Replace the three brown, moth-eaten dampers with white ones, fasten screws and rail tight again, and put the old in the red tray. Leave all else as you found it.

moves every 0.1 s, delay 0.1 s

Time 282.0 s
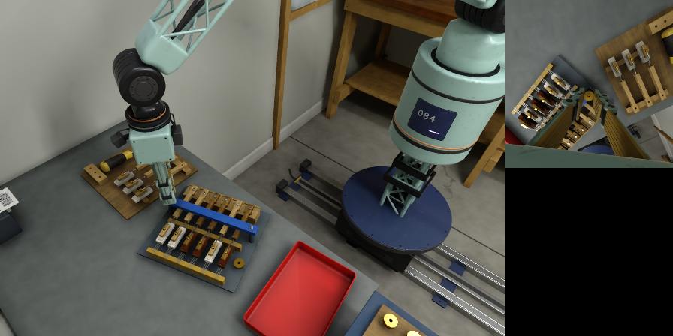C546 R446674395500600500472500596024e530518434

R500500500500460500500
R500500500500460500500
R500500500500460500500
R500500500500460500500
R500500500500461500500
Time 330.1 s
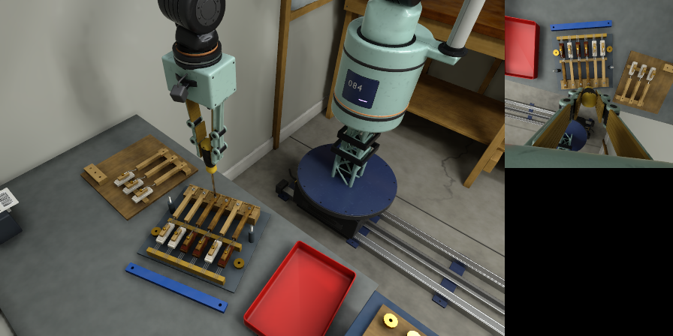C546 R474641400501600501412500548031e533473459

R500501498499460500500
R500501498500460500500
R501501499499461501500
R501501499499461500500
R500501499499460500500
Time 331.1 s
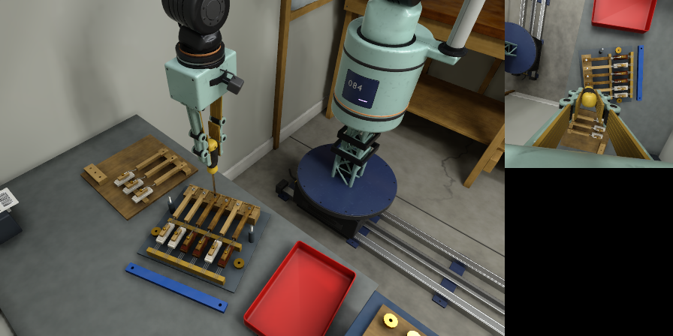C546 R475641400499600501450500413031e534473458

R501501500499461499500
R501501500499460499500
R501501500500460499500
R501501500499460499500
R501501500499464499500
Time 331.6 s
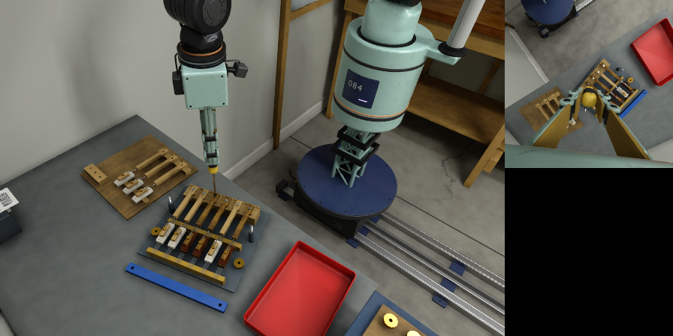C546 R476641400499600500524501403031e534473459

R500501500499479499500
hold
hold
hold
R501497500
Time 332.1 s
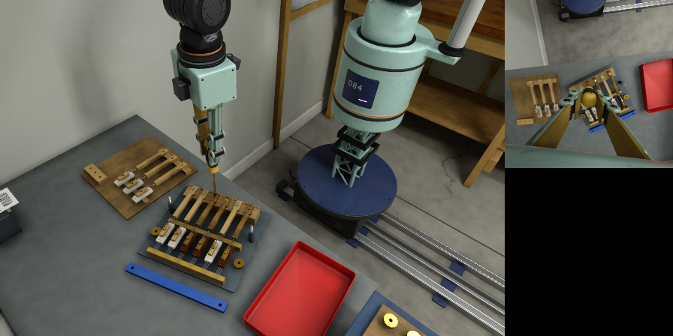C546 R476641400499600500556501417031e534473459

R500493500500503499500
R500493500499517499500
R499497499500533500500
R499500499500539500500
R499500499500540500500
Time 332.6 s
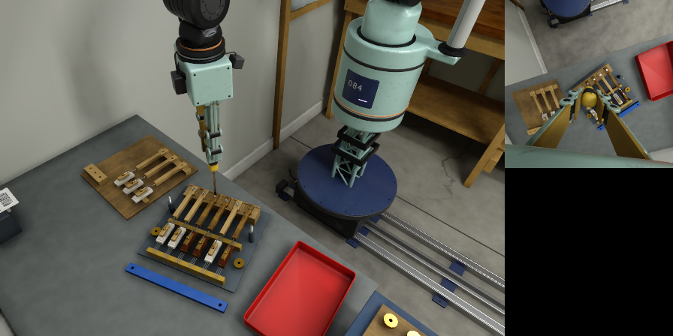C546 R476639400500600500532500405031e534472460

R499499500500539500500
R499499500500540500500
R499500500500540500500
R499500500500539500500
R499500500500539500500
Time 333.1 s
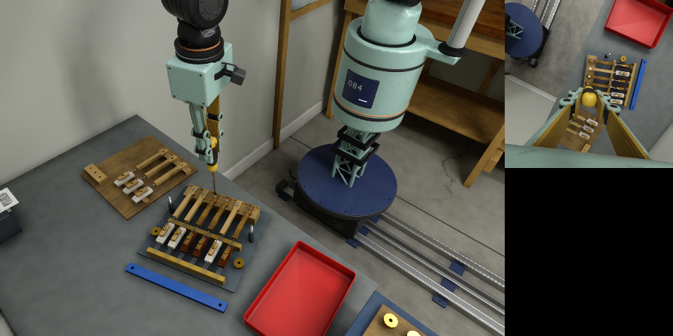C546 R475639399500600500457500410031e534472460

R499500500500540500500
R500500500500540500500
R500500501500539500500
R500500501500540500500
R499500501500540500500
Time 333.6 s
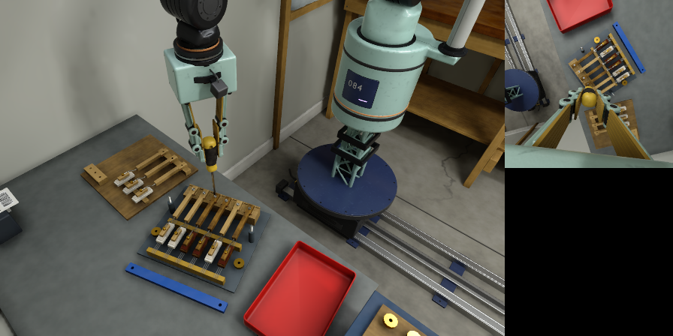C546 R475639400500600500406500465031e534472460

R499499501500539500500
R500499501500540500500
R500500501500540500500
R500500501500540500500
R500500501500540500500
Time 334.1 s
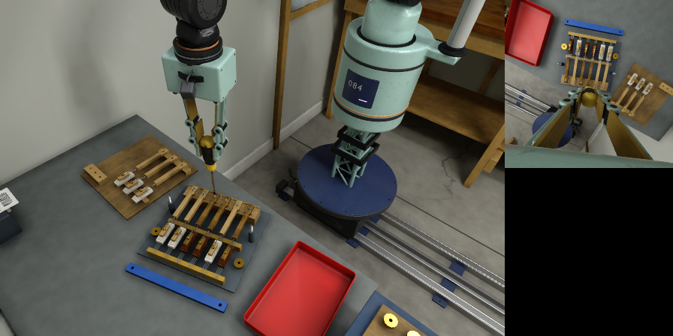C546 R474639400500600500406500534031e534472460

R501500501500539500500
R501500500500540500500
R501499500500540500500
R500499500500540500500
R500500501500540500500
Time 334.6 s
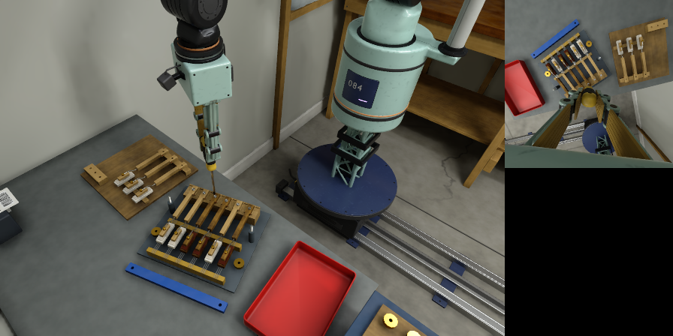C546 R475639401500600500463500593031e534472460

R501500501500539500500
R501500500499540500500
R501499500499540500500
R501500500500539500500
R501500500500539499500
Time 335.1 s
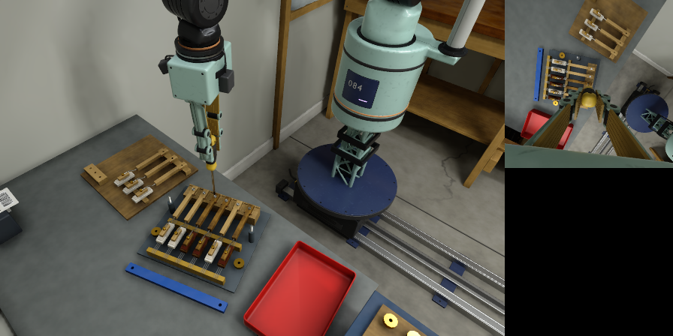C546 R475639401500600500539500592031e534471460

R501500499500540500500
R501499500500540500500
R501499499500536500500
R500500500500521500500
R500500500500506500500
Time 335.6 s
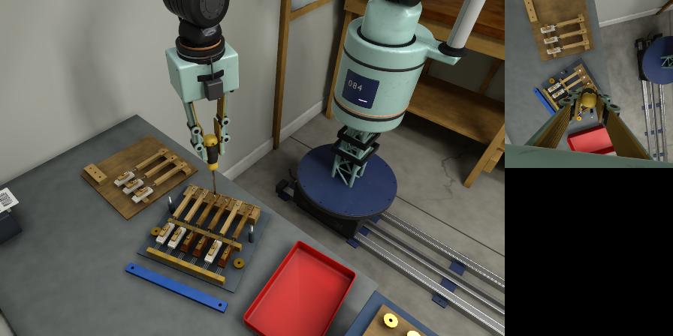C546 R476639401500600500591500541031e534471460

hold
R501500500500500500500
hold
R500500500
R499501500500501500500
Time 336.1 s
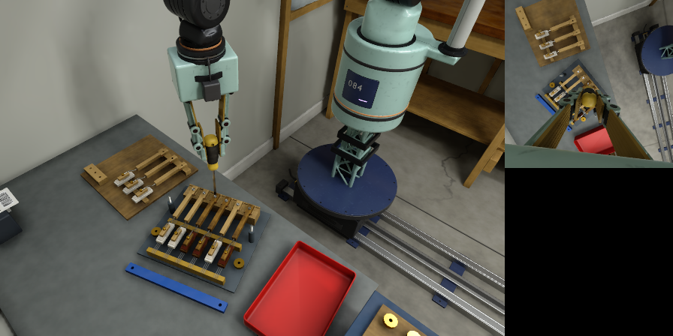C546 R476639401500600500593500536031e534471460

R499503500
R500505500
R500506500500496500500
R500504500500481500500
R500502501500466500500
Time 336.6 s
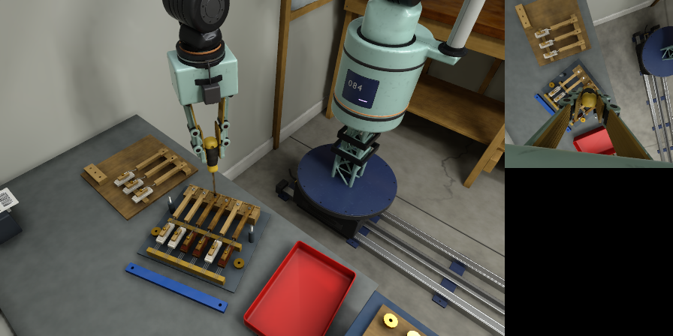C546 R475641400500600500593500537031e534472459

R499502501500461500500
R499502500501460500500
R499502500501459500500
R500502500500460501500
R500502500500460501500
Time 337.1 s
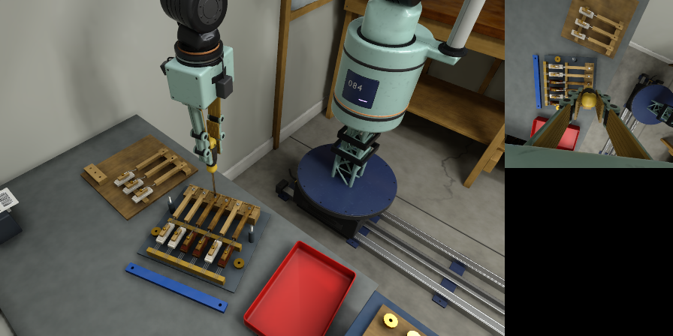C546 R475641401500600500538500592031e533473459

R499502499501459500500
R498502499501460500500
R499502500500460500500
R500502500499460501500
R500502499500460501500
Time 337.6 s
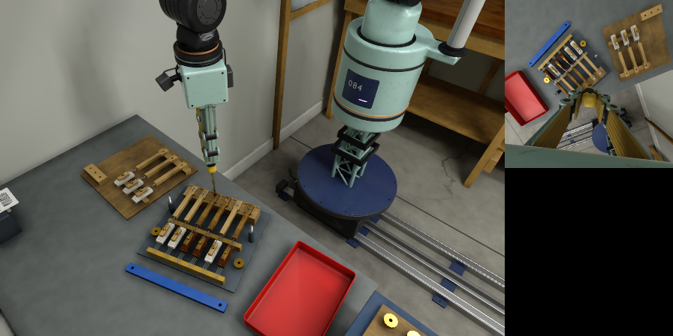C546 R475641401501600500463500593031e533473459

R499502499500460501500
R499502499500459500500
R499502499499460500500
R500502499499460501500
R500502499500460501500
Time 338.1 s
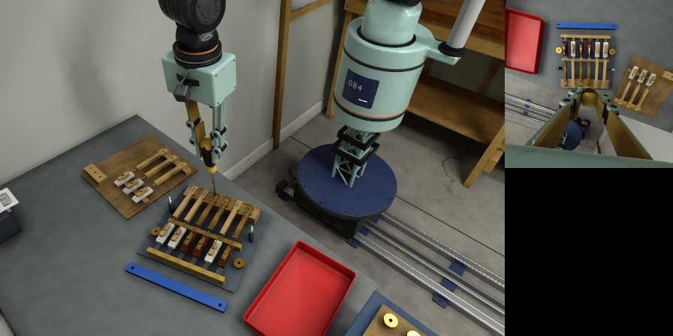C546 R474641400501600500409500541031e533473459

R500502499500460501500
R500502499499460500500
R500502499499460500500
R501502499499460500500
R501502499500459501500
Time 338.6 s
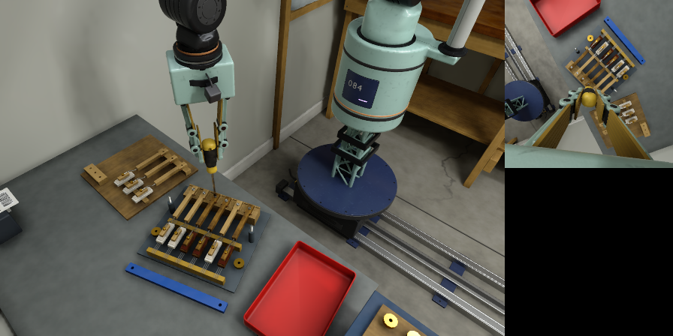C546 R475641400500600500406500465031e533473459

R501502499499460501500
R500502499499460500500
R500501499499460500500
R501501500499460500500
R501501500499460500500
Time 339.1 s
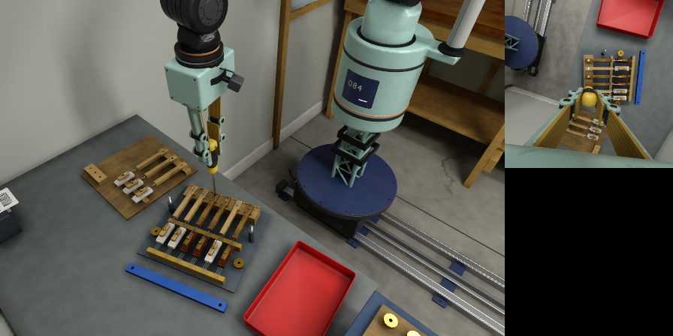C546 R475641400500600500457500410031e533473459

R500501500500460500500
R500502500500460500500
R501501500499460500500
R501501500499460500500
R500501500500465500500
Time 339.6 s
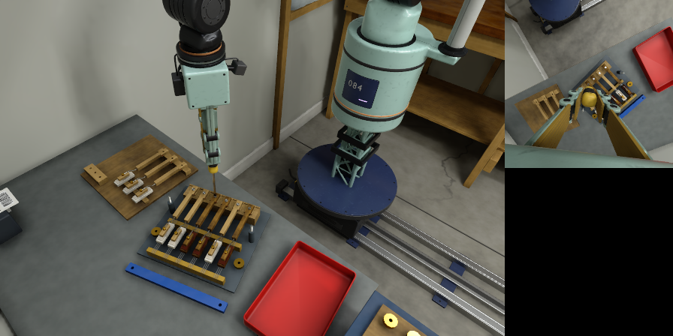C546 R476641400500600500533500405031e534473459

R500501500500480500500
hold
hold
hold
R500497500
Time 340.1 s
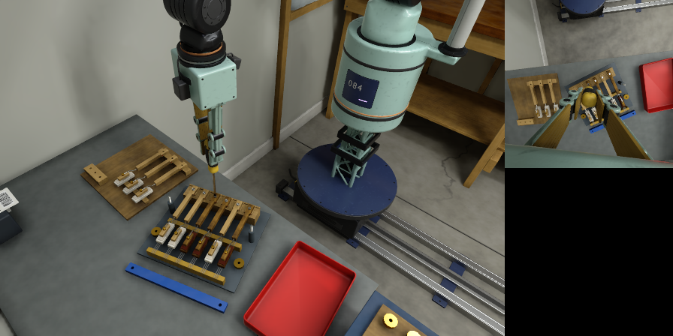C546 R476641400500600500555501417031e534472459

R500493500499503500500
R500493499499517499500
R499497499500533499500
R499500499500539500500
R499500500500539500500
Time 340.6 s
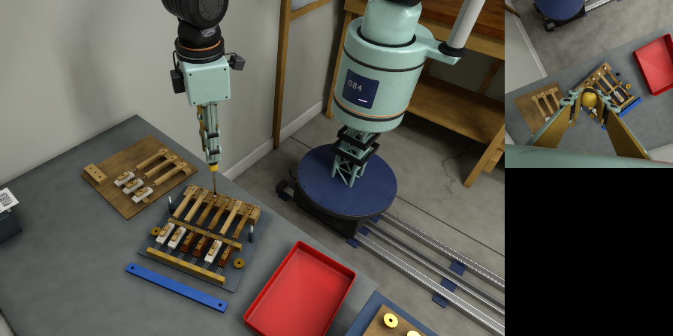C546 R475639400500600500524500403031e534472460

R499500500500539500500
R499500499500539500500
R500499500500539500500
R500499500500540500500
R499500500500540500500
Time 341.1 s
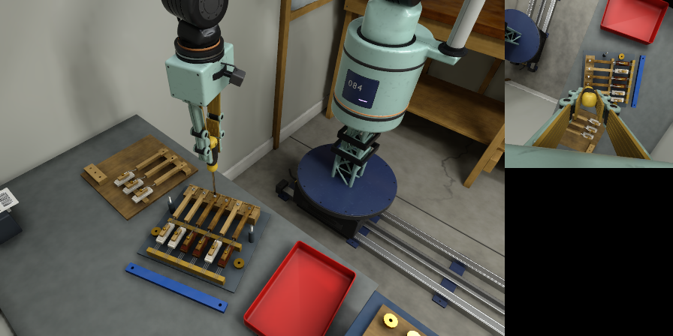C546 R475639400500600500450500413031e534472460

R499500500500540500500
R499500501500540500500
R499500501500539500500
R500500500500539500500
R500500500500540500500
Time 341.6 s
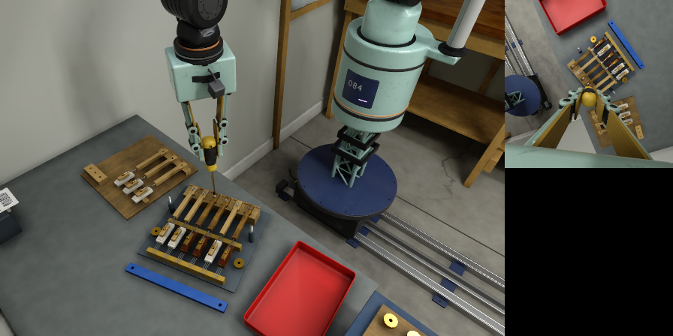C546 R475639400500600500404500473031e534472460

R500500501500540500500
R500500501500540500500
R500499501500540500500
R500499501500540500500
R500500501500540500500
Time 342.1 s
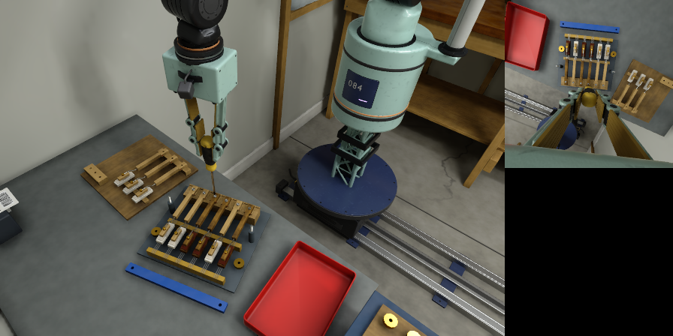C546 R475639400499600500412499548031e534472460

R500500501500539499500
R500500501500539499500
R500500500500540500500
R501500500500540500500
R501500500500540500500
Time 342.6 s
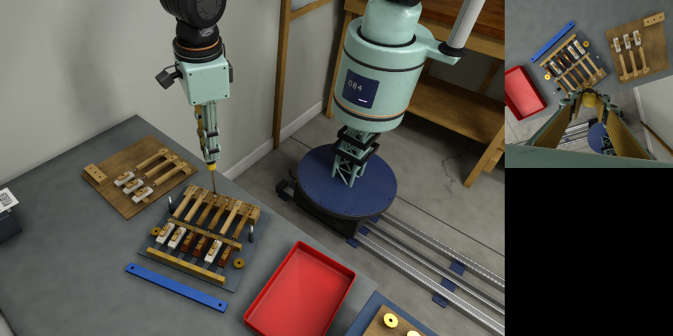C546 R475639401500600500463500593031e534472460

R501499500500540500500
R501499500500540500500
R501500501500539500500
R501500500500539500500
R500500500500540500500
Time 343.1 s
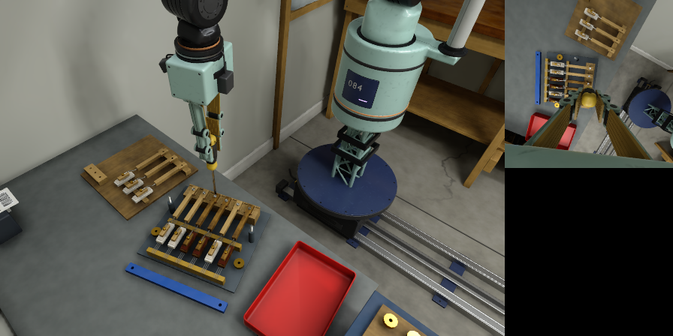C546 R475639401500600500546500589031e534472460

R500499500500540500500
R501500499500539500500
R501500499500536500500
R500500500500521500500
hold
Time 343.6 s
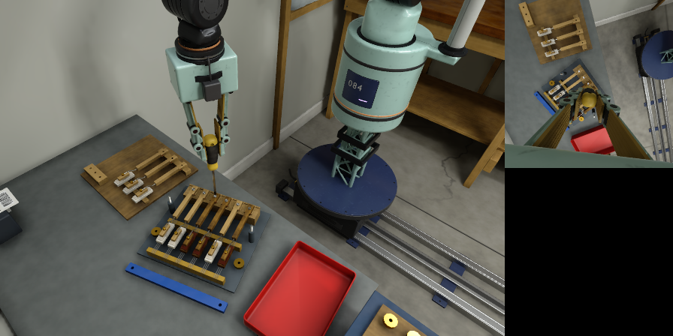C546 R476639400500600500593500537031e534472460

hold
R500500500500500500500
R500501500
R500503500500501501500
R500505500
R500506500500497500500
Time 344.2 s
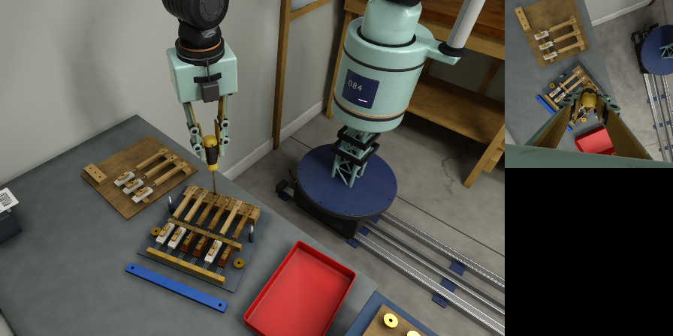C546 R475640401500600500594500535031e534472460

R500504500500482500500
R500502500500468500500
R500502500500461500500
R499502500500460500500
R499502500500460500500
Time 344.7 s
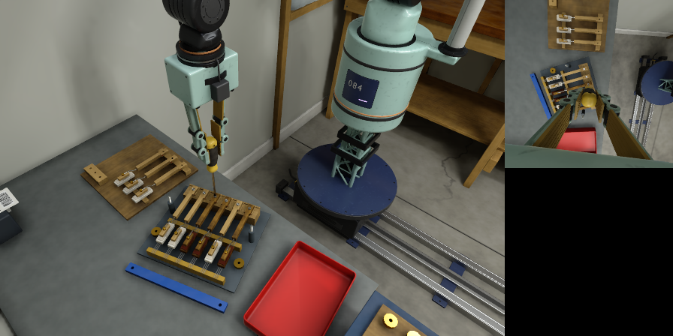C546 R475641401500600500572500570031e534472459

R499502500500460500500
R499502500500460500500
R500502500500460500500
R500502500500460501500
R500502499500460501500
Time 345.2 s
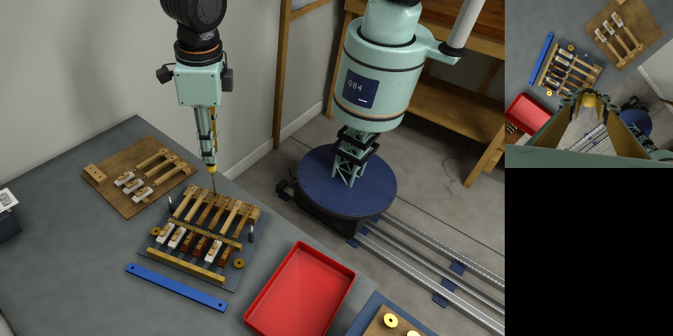C546 R475641401500600500502500600031e533473460

R499502499500460500500
R499502499500460500500
R500502499499460500500
R500502499499460501500
R500502499500460500500
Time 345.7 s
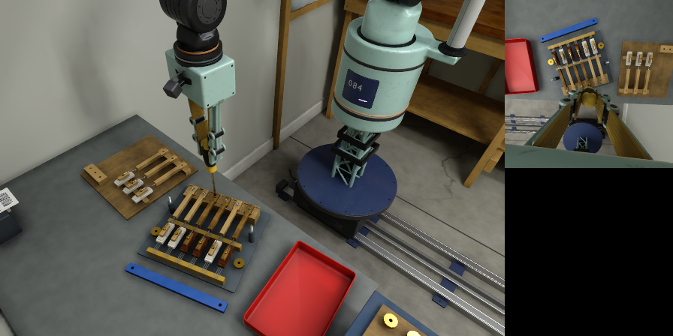C546 R475641400500600500426500568031e533473459

R500502499500460500500
R501502499499460500500
R501502499499460500500
R500502499500459500500
R500502499500460500500
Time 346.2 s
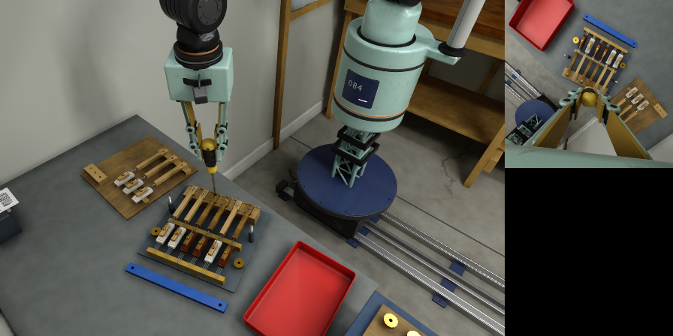C546 R475641400500600501400500497031e533473459

R501502500499460500500
R501502500499460500500
R501502499500460500500
R501502499500460500500
R501501500499460500500
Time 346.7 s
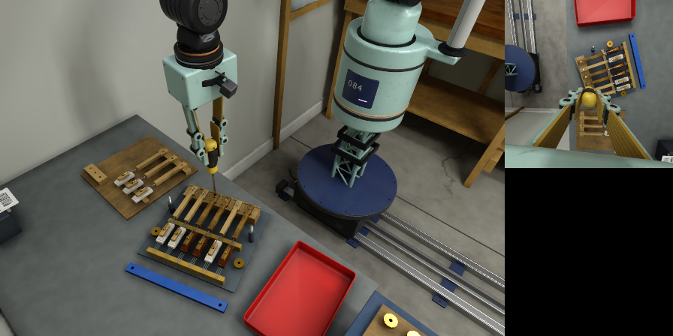C546 R475641399500600501431501428031e533473459

R500501501499460500500
R500501500500460499500
R501502500500460500500
R501502500500460500500
R501502500499460500500
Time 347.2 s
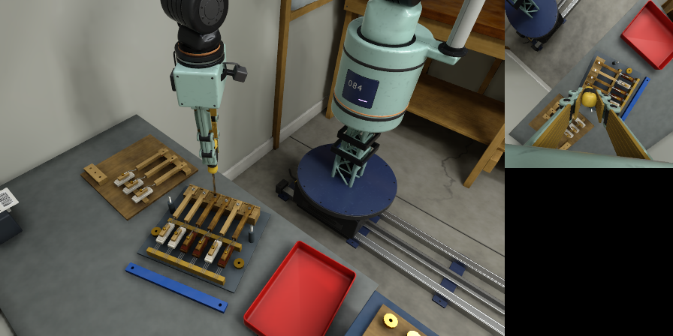C546 R475641400500600500501500400031e534473459

R500502500500460499500
R501501501499464500500
R501502500499479500500
R500502500
hold
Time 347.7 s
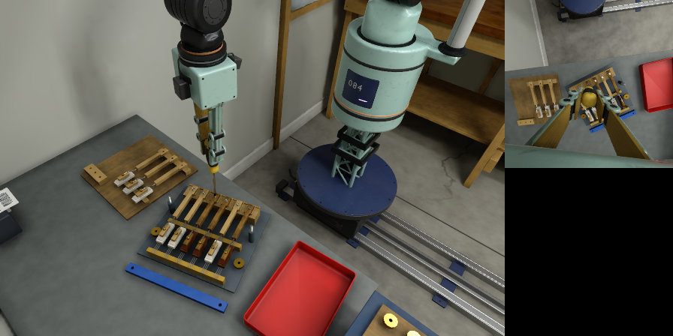C546 R476641400499600500556501417031e534472459

hold
R500497500
R500493499500503500500
R500493499500517500500
R499497500500533500500
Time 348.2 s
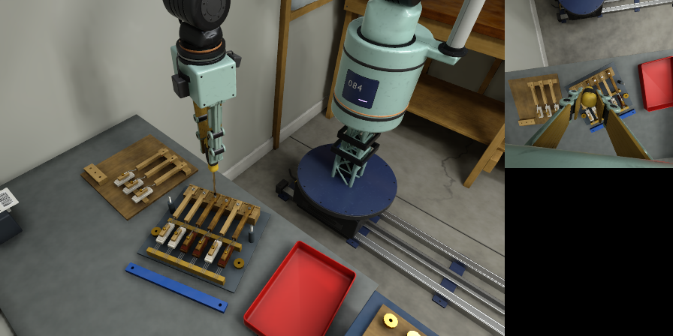C546 R476639400500600500551501414031e535472459

R499500500500539499500
R499500500500540500500
R499500499500540500500
R500500499500539500500
R499499500500539500500
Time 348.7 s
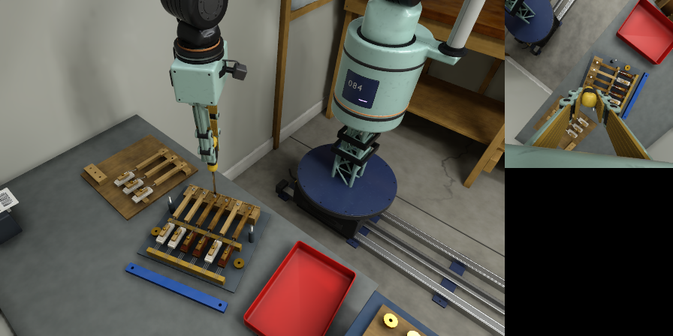C546 R475639399500600500478500402031e534472459

R500499500500539500500
R500500500500540500500
R499500500500540500500
R499500501500539500500
R500500501500539500500
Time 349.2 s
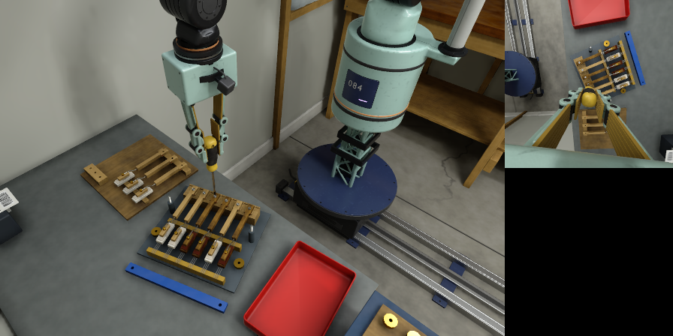C546 R475639399500600500417500445031e534472460

R500500501500540500500
R499500500500540500500
R499500500500540500500
R500500501500540500500
R500499501500540500500
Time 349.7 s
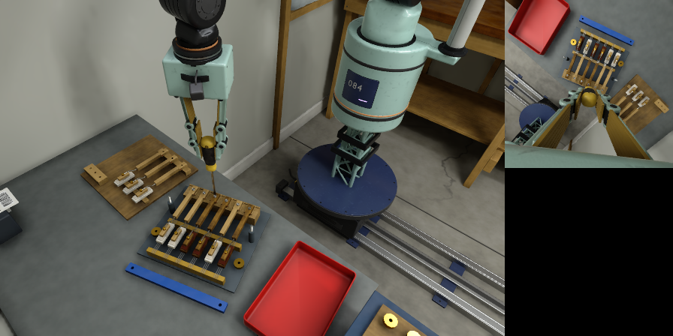C546 R475639400500600500402500519031e534472460

R500499501500540500500
R500500500500540500500
R500500500500539500500
R501500501500539500500
R501500501500540500500
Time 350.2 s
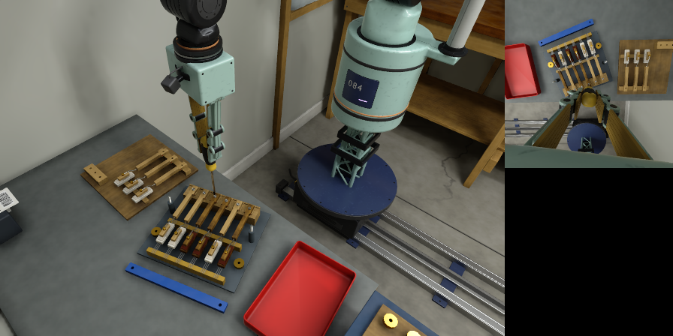C546 R475639400500600500443500582031e534472460

R501499500500540500500
R500499500500540500500
R500500501500539500500
R501500501500540500500
R501500500500540500500
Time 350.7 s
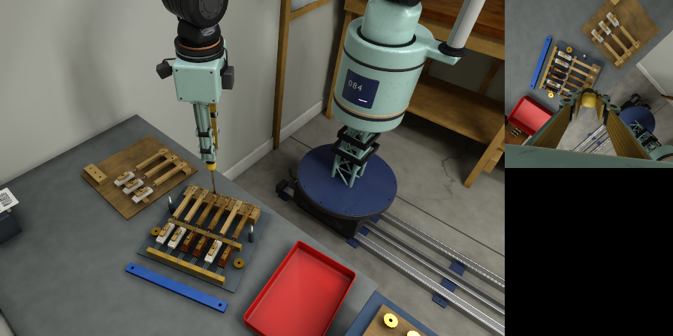C546 R475639401500600500508500600031e534471460

R501499500500540500500
R501500500500540500500
R501500500500540500500
R500500499500540500500
R500499499500535500500
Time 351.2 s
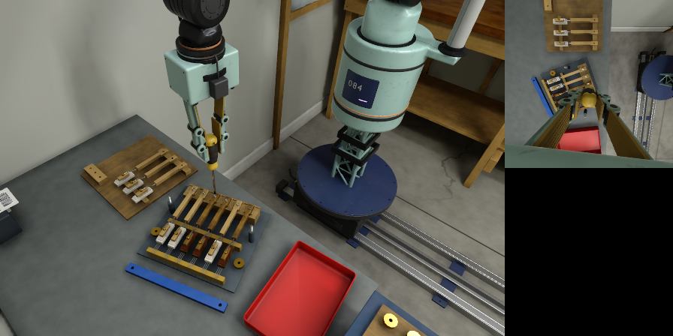C546 R475639401500600500581500559031e535471460

R500499500499521500500
hold
hold
hold
R500502500501500500500
